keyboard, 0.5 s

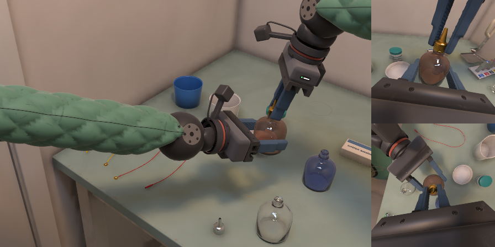R 189 466 697, -26 97 1, 7 1 100, 21. L 186 529 698, 88 26 40, 41 0 -91, 62. Camera 660, 2 59 81, 100 -3 0

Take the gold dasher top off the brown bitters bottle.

R> a1 w1 q37 x21 L> x10
